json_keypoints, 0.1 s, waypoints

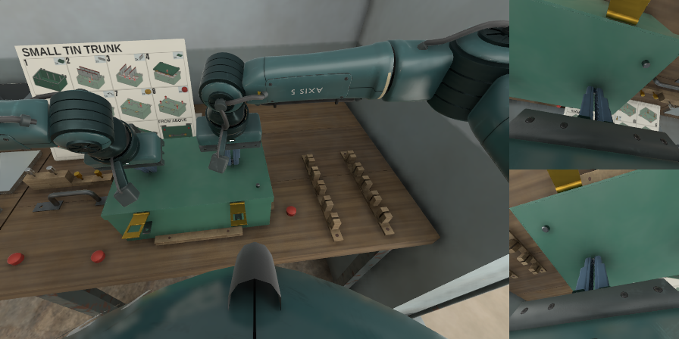R 459 49 930, 26 4 -96, -12 99 0, 5. L 435 223 930, 46 6 -89, -13 99 0, 5. Base. Head 0 48. Camera 108 0 1286, 67 0 -74, 0 -100 0
{"right": {"points": [428.3, 44.8, 1045.3, 461.0, 36.8, 929.5, 458.0, 61.6, 929.6]}, "left": {"points": [379.9, 216.0, 1036.7, 433.4, 235.9, 930.3, 436.5, 211.1, 930.2]}, "base": [0.0, 0.0, 0.000], "head": [0.000, 0.839]}

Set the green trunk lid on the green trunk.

{"right": {"points": [425.8, 45.1, 1042.5, 459.7, 39.2, 927.1, 457.2, 59.2, 927.1]}, "left": {"points": [379.6, 215.9, 1033.7, 433.4, 233.4, 927.4, 436.0, 213.5, 927.4]}, "base": [-0.3, 0.0, 0.000], "head": [0.001, 0.839]}
